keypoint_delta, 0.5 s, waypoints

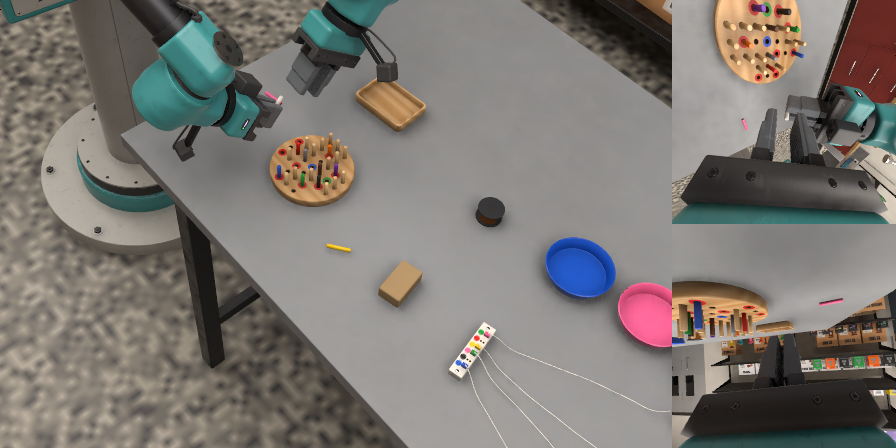R -53 917 840, 63 64 43, -60 4 80, 5. L 3 869 859, -48 82 -33, -67 -58 -46, 20. Camera 990, 4 82 57, 100 -5 0

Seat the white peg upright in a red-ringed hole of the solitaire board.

R497509492507485511514483504 L490501493501500500501500500
